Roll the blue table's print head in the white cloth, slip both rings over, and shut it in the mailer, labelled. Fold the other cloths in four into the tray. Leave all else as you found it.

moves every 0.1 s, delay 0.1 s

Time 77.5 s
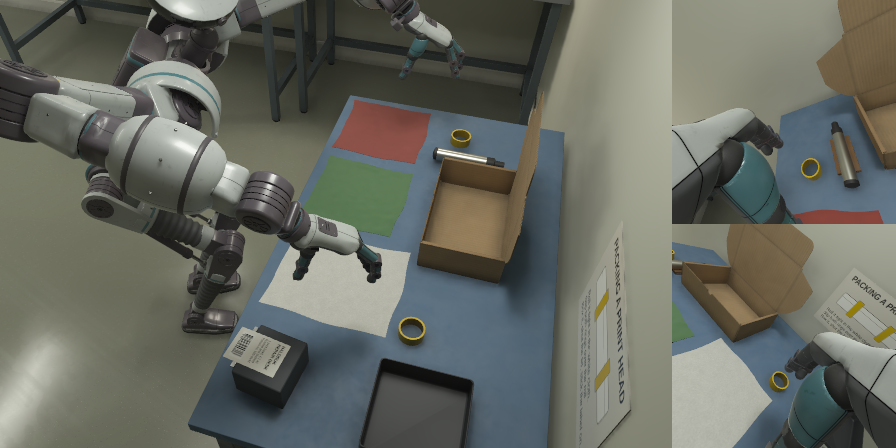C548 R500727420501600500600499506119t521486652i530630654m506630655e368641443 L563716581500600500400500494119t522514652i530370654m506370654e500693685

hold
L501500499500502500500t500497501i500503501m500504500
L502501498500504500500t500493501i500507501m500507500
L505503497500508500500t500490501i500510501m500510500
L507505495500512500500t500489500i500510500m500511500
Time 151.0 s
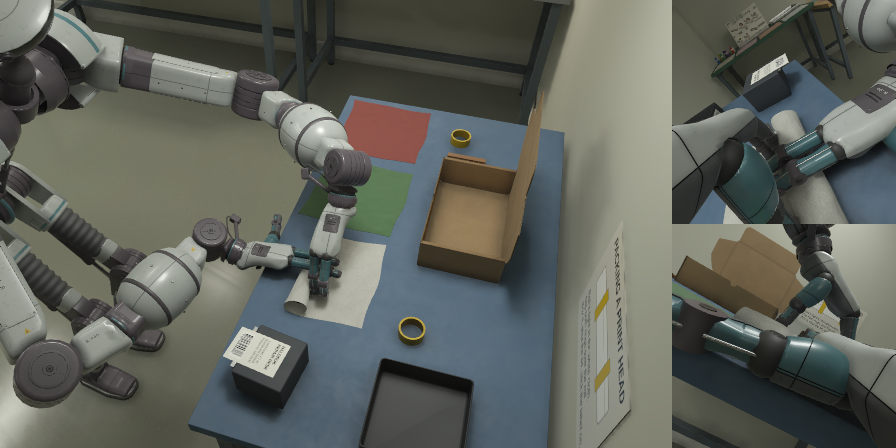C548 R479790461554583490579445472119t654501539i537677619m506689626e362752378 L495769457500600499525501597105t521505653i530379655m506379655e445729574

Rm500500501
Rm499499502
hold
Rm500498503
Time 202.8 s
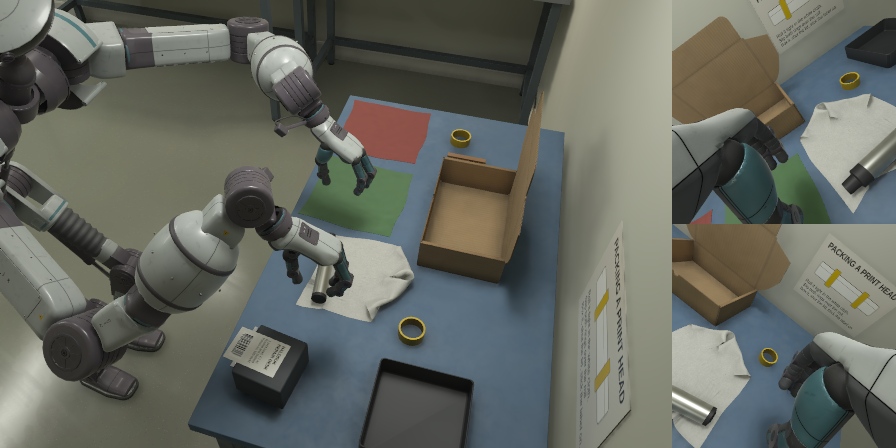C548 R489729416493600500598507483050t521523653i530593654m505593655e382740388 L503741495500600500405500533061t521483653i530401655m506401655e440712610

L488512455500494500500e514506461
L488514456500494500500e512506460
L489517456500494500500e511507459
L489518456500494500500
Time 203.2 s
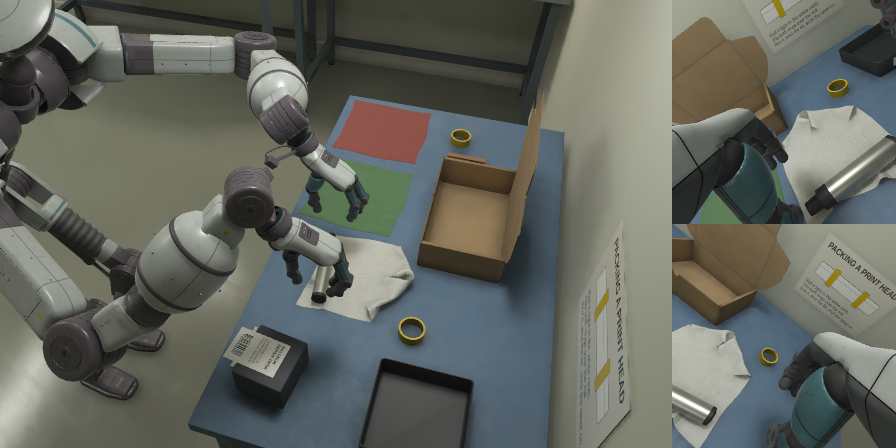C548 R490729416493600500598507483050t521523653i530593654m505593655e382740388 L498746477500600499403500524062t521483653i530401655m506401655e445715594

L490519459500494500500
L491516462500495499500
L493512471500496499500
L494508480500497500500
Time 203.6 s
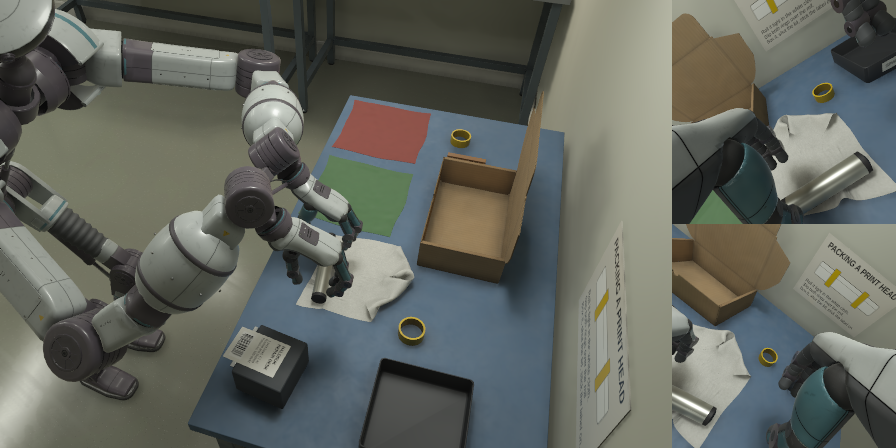C548 R490729416493600500598507483050t521523653i530593654m505593655e382740388 L495753462500600500401500517062t521483653i530401655m506401655e447719579

L497504491500498500500
hold
hold
hold
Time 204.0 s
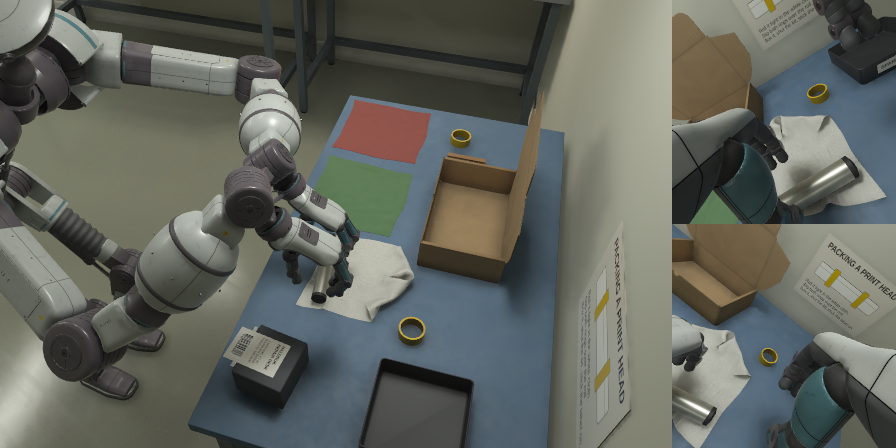C548 R490729416493600500598507483050t521523653i530593654m505593655e382740388 L494754460500600500401500515062t521483653i530401655m506401655e448720576

hold
L500502500e500497501
L500504500
L500508500
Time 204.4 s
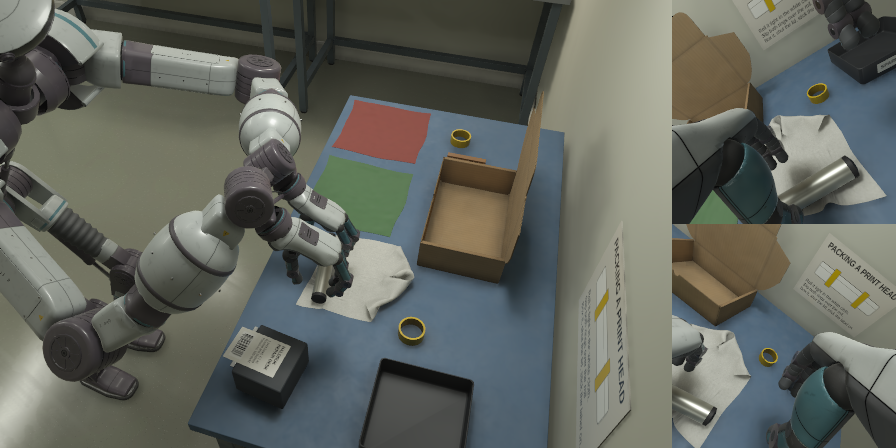C548 R490729416493600500598507483050t521523653i530593654m505593655e382740388 L494755460500600500401500515062t521483653i530401655m506401655e448719577

L500512500
L500515500
L501516500
L500517500
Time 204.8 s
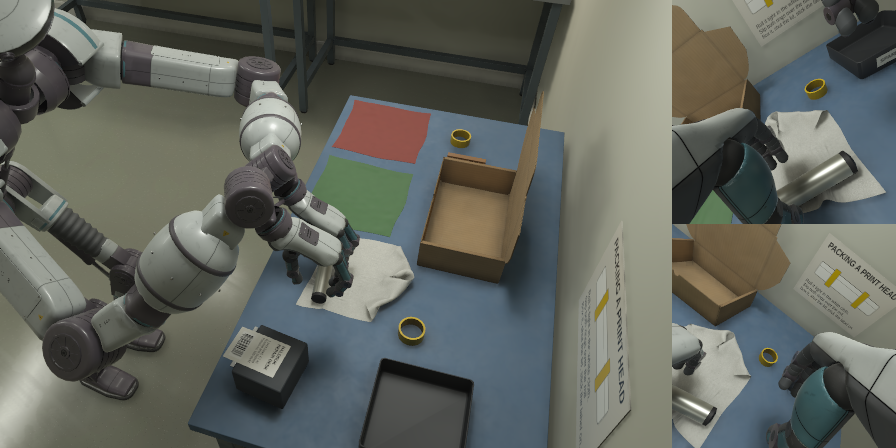C548 R490729416493600500598507483050t521523653i530593654m505593655e382740388 L494760460500600500401500515062t521483653i530401655m506401655e447723577

L500517500
L499516500
L500514500e499504501
L500510500
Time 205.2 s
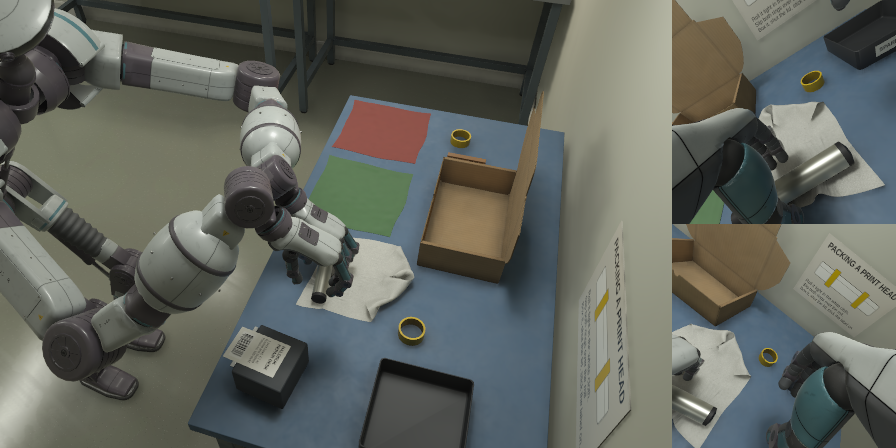C548 R490729416493600500598507483050t521523653i530593654m505593655e382740388 L494767460500600500401500516062t521483653i530401655m506401655e446726577

L501506500
L500503500
hold
hold
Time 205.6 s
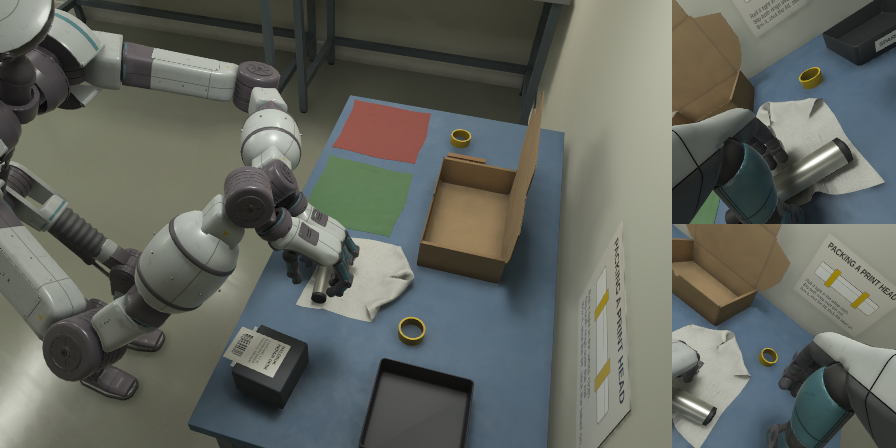C548 R490729416493600500598507483050t521523653i530593654m505593655e382740388 L494768460500600500401500515062t521483653i530401655m506401655e446726577

hold
hold
hold
L500499500
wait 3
Lt500498500i500502500m500502500
Lt500495500i500505500m500505500
Lm500505500
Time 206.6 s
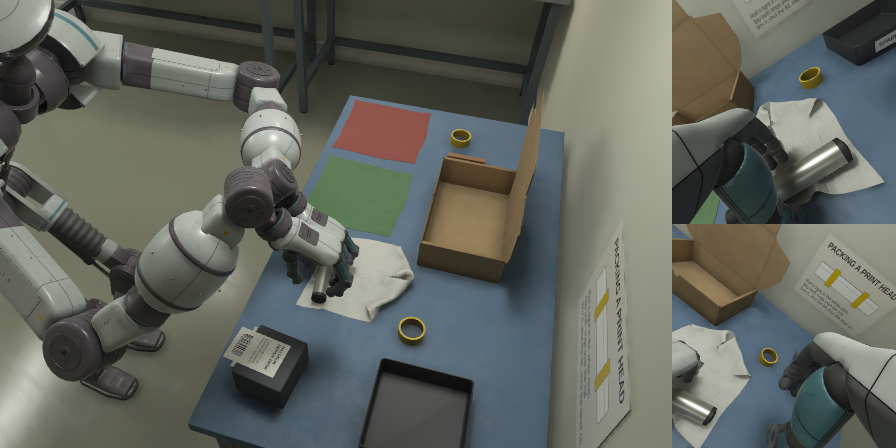C548 R490729416493600500598507483050t521523653i530593654m505593655e382740388 L494768460500600500401500515060t522482653i530402655m506402655e446726577

Lt500496500i500505500m500505500
Lt500496500i500505500m500505500
Li500505500m500505500
Lt500496500i500505500m500505500
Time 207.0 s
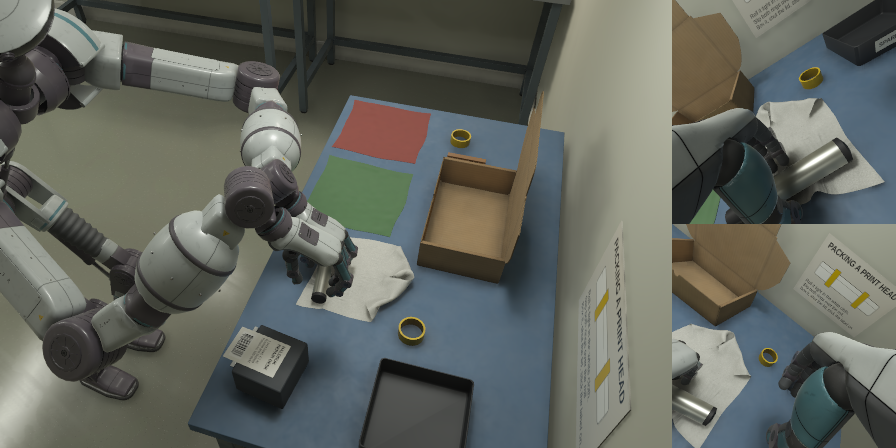C548 R490729416493600500598507483050t521523653i530593654m505593655e382740388 L494768460500600500401500515048t522477653i529408655m506409655e446726577

Lt500496500i500505500m500505500
Lt500496500i500505500m500505500
Lt500496500i500505500m500505500
Lt499496500i500505500m500505500
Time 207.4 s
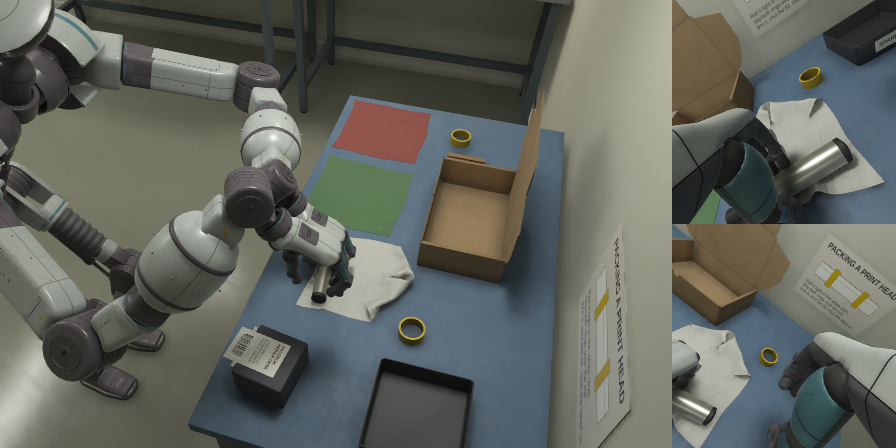C548 R490729416493600500598507483050t521523653i530593654m505593655e382740388 L494768460500600500401500515037t522473653i529415655m506415655e446726577

Lt499496500i500505500m500502500
Lt500495500i500499500m500500499
Lt501492499i500504499m500503499
Lt501484496i500510497m500506498
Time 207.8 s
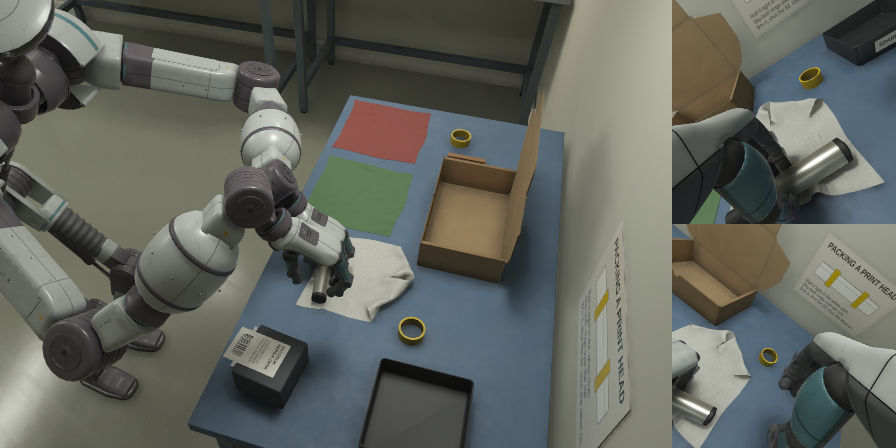C548 R489729416493600500598507483050t521523653i530593654m505593655e382740388 L494768460500600500401500515032t521469654i529417655m506417654e446726577

Lt502478493i500516495m500509497
Lm500509497
Lt502478494i500516496m500510497
hold
hold
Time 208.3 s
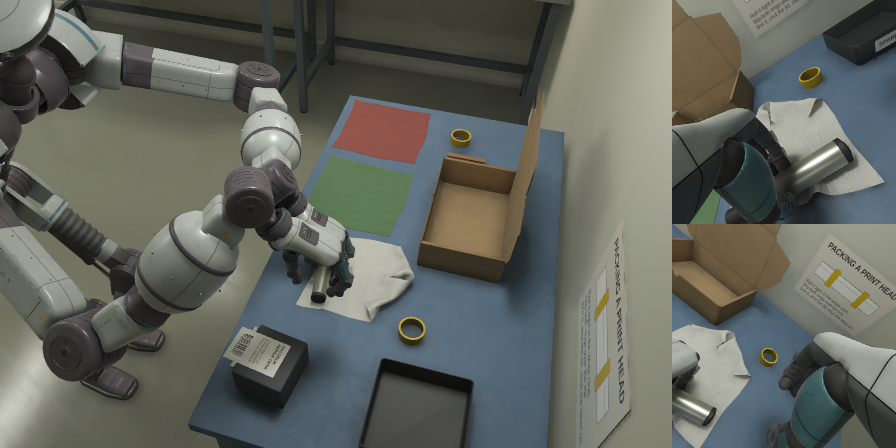C548 R490729416493600500598507483050t521523653i530593654m505593655e382740388 L494768460500600500401500515028t521468653i530419655m506419654e446726577

hold
L499497500
L499493500
L500486500
L501481502
L503478508500501500500
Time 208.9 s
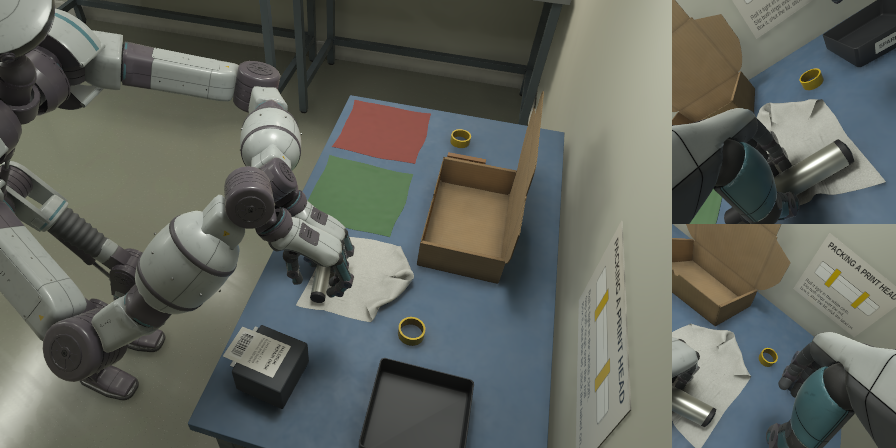C548 R490729416493600501598507483050t521523653i530593654m505593655e382740388 L494765460500600500401500515028t521468653i530419655m506419654e446724577

L506477517500502500500
L510478527500502500500e500486525
L513480535500502500500e498486532
L515481539500503500500e496487535
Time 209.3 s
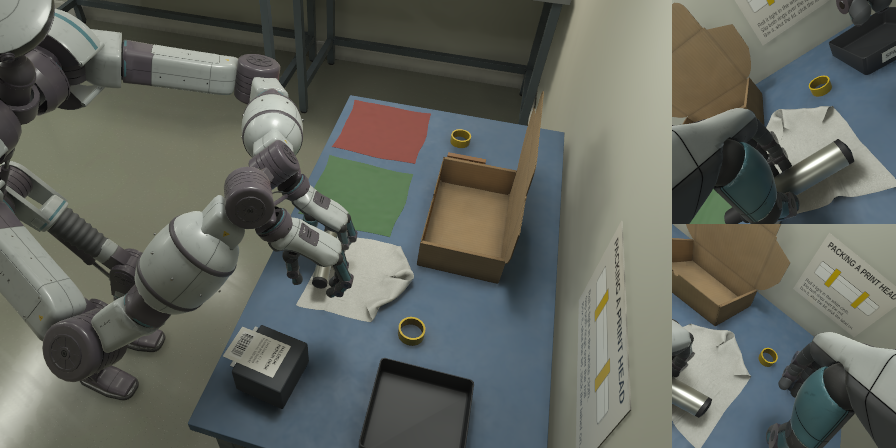C548 R490729416493600501598507483050t521523653i530593654m505593655e382740388 L497757467500600500402501518028t521468653i530419655m506419654e446720586

L515481540500504500500e494489536
L515482541500503500500e492491537
L515484541500503500500e491491536
L515486542500503501500e490492535
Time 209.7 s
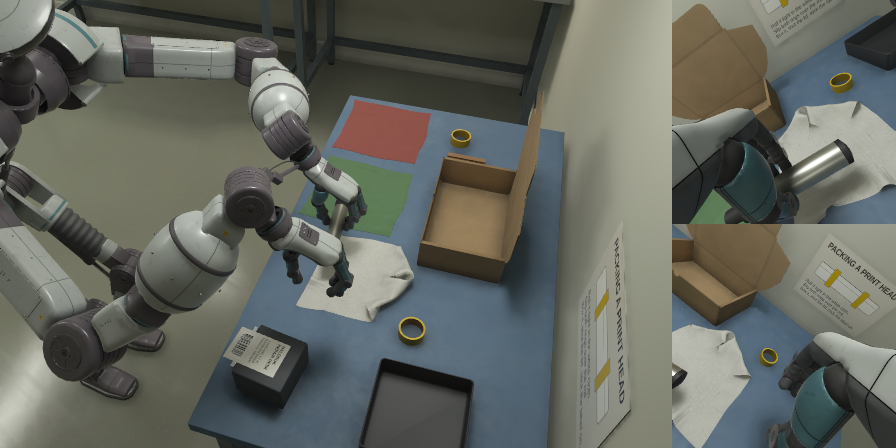C548 R490729416493600501598507483050t521523653i530593654m505593655e382740388 L503750483501600500402501522028t521468653i530419655m506419654e443716600

L515489543500503501500e489492535
L514492544500502500500e487494535
L514493543499502500500e486494534
L513494541499502500500e486495531
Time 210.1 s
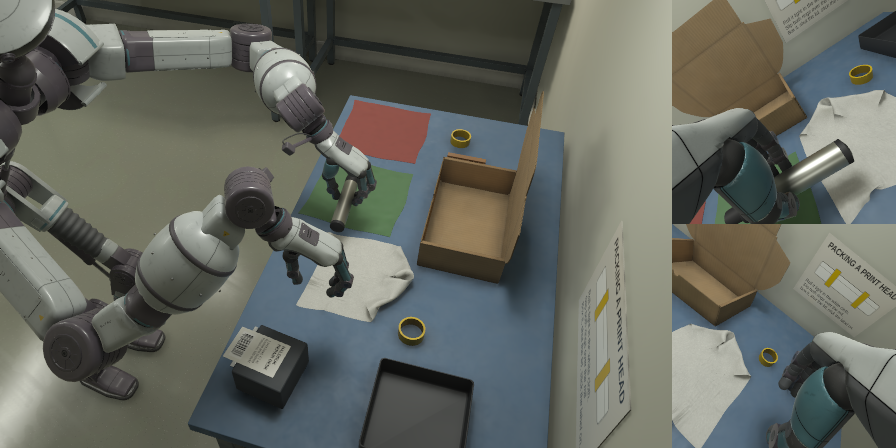C548 R490729416493600501598507483050t521523653i530593654m505593655e382740388 L508747501500600500403500526028t521468653i530419655m506419654e438713614

L511495538500502500500e487496527
L508496529500502500500e490496520
L506497520
L503498509
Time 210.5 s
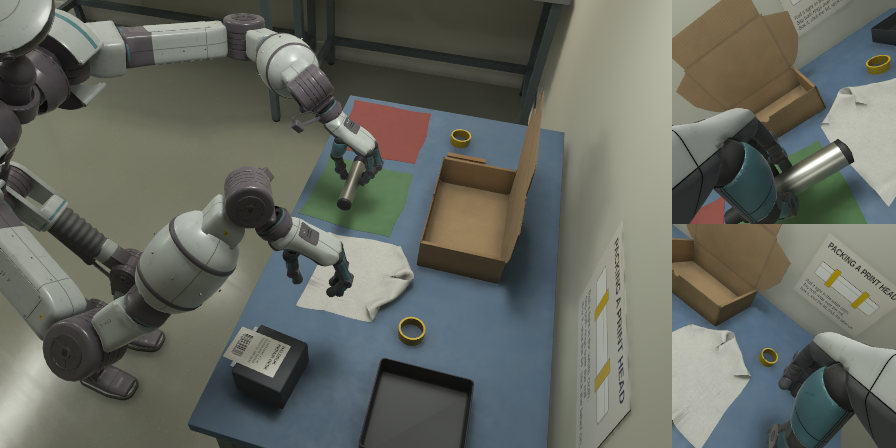C548 R490729416493600501598507483050t521523653i530593654m505593655e382740388 L513745514500600499404500529028t521468653i530420655m506419654e434712623

hold
hold
hold
hold
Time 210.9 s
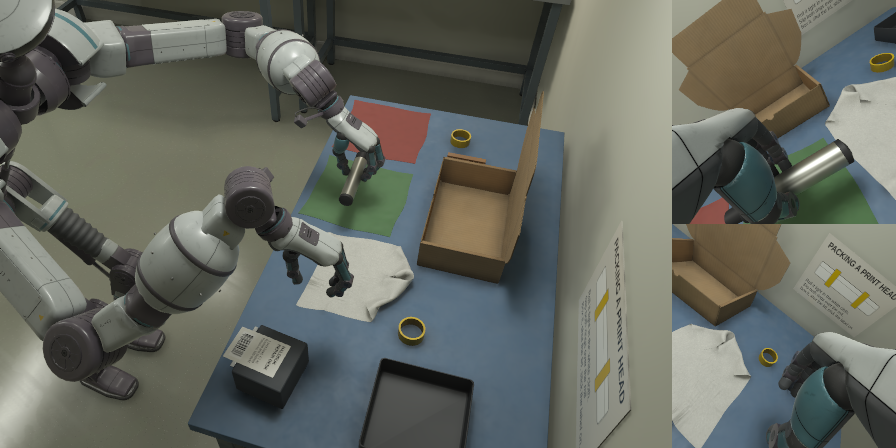C548 R490729416493600501598507483050t521523653i530593654m505593655e382740388 L513745516500600499404500529028t521468653i530419655m506419654e434712624

Rt497482500i500493501m500492501
Rt497486502i501493501m499493502
Rt496481500i501493501m499493502
Rt497482498i501493500m500492501 L500498500
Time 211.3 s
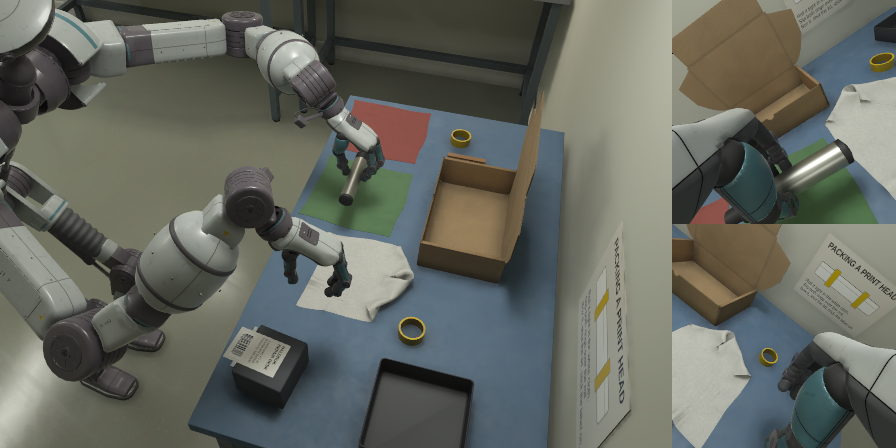C548 R490729416493600500598507483058t519509654i530587655m505587656e382740388 L513745516500600499404500529028t521468653i530419655m506419654e434712624

Rt497480497i500493501m501491500
Rt498483497i500493500m501490499
Rt498486496i499493500m501489498
Rt498485494i499492499m500491498
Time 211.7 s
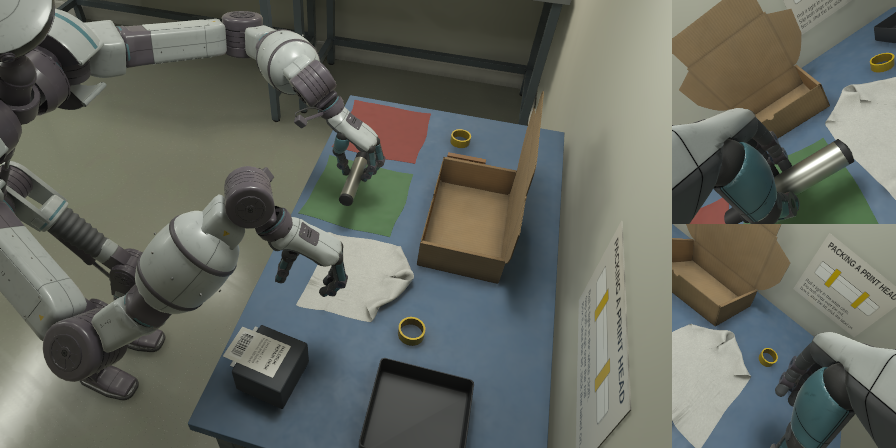C548 R490729416493600500598507483071t515486651i531579656m506576656e382740388 L513745516500600499404500529028t521468653i530419655m506419654e434712623

Ri499492499
Ri500493499
Lt503476493i499515495
hold
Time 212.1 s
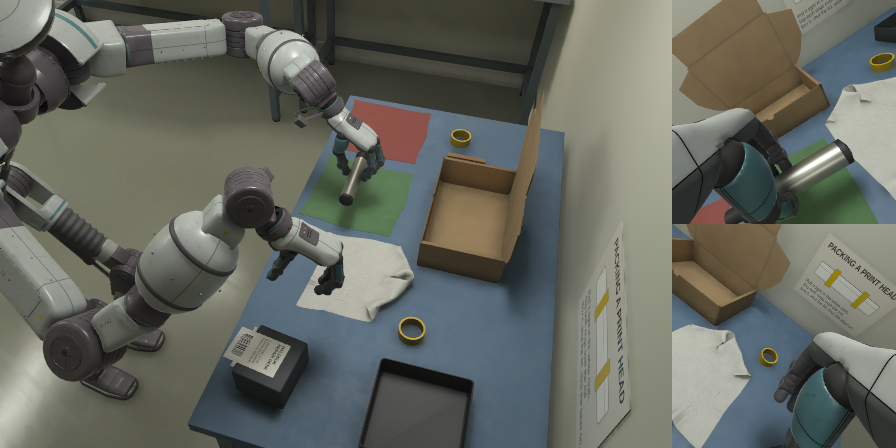C548 R490729416493600500598507483075t514474646i530570655m506569655e382740388 L513745516500600499404500529028t521468653i530419655m506419654e434712623

hold
R500503506
R500507513501501501500
R500514525501502502500
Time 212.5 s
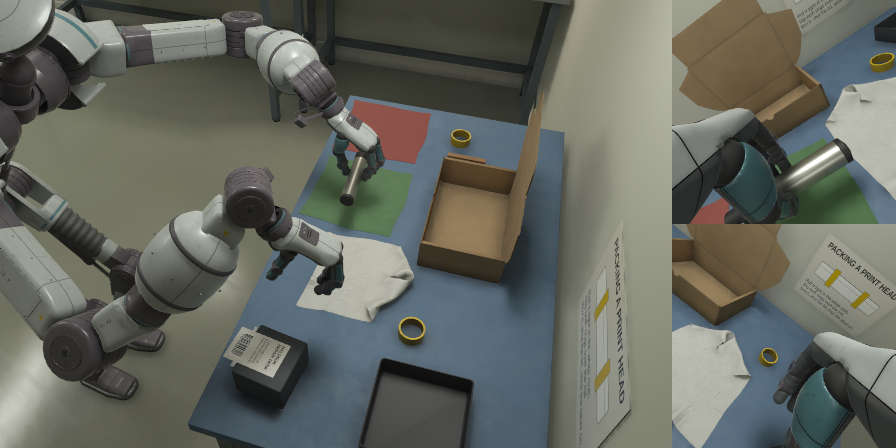C548 R490730417493600501598507482075t513473646i530569655m506569655e382741389 L513745516500600499404500529028t522468653i529419655m506420654e434712623

R501519534501503502500
R501524540501504502500
R501525542501504502500
R501525543500504502500e508512520
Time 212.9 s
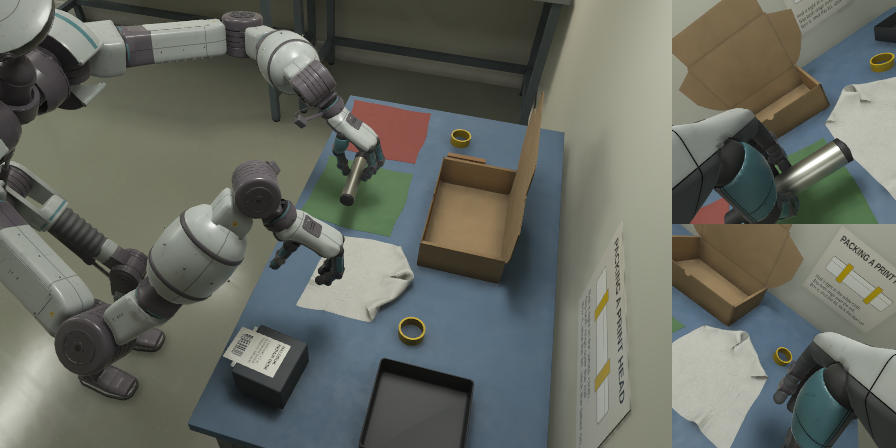C548 R490738431490599503597510478075t513473646i530569655m506569655e385746396 L513745516500600500404500529028t522468653i529419655m506420654e434712623

R501524543500504502500
R501525539501504502500
R502527536501503502500
R502528530
